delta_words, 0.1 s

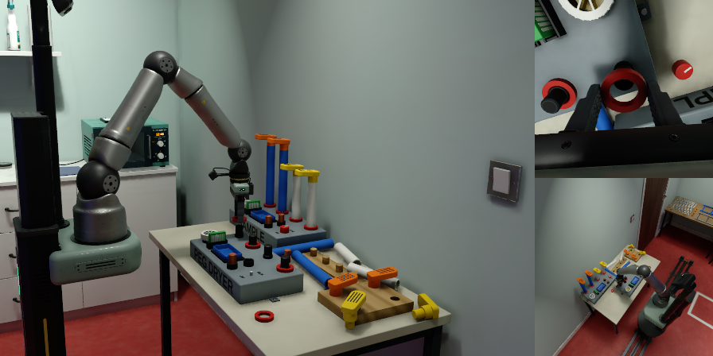R -83 531 1753, 0 100 0, -21 0 98, 49. Base. Camera 662, 0 22 98, 100 -2 0

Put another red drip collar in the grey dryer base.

R down 14 tipleft 1 close 3 B500500500
